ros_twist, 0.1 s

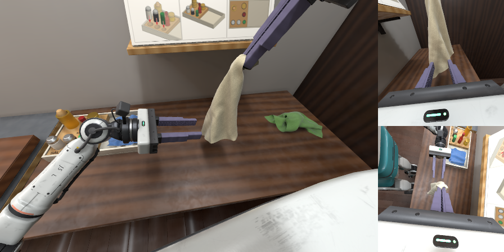R 380 -236 1180, 16 42 -89, 98 -17 10, 2. L 399 -131 978, -8 -97 -24, -100 9 0, 45. Base. Head -19 49. Camera 144 -25 1302, 62 -21 -75, -32 -95 0

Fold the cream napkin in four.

right_twist: {linear: {x: 0.000, y: 0.000, z: 0.000}, angular: {x: 0.00, y: 0.00, z: 0.00}}
right_gripper: {position: 0.000}
left_twist: {linear: {x: 0.000, y: 0.000, z: 0.000}, angular: {x: 0.00, y: 0.00, z: 0.00}}
left_gripper: {position: 0.045}
cmd_vel: {linear: {x: 0.000, y: 0.000}, angular: {z: 0.00}}
head: {pan: 0.00, tilt: 0.00}
